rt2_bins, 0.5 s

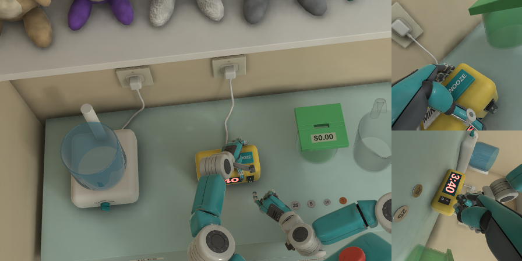R 399 131 71, 79 -18 -58, 34 92 18, 0, tips 21 51 62, 19 72 80, 4 27 42, -6 25 39, -14 24 36. L 504 188 65, -6 -34 -94, -99 17 0, 63, tips 12 23 71, 14 -76 79, 3 -72 82, -9 -72 79, -19 -71 66. Camera -56 240 1427, 43 4 -90, -8 -99 -8

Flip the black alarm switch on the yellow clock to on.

0 109 120 167 151 137 117 255 128 128 128 128 128 128 128 128 128 128 128 128 128 128 128 128 128 142 128 128 128 0 128 130 126 128 117 120 128 114 119 128 116 120 127 118 118
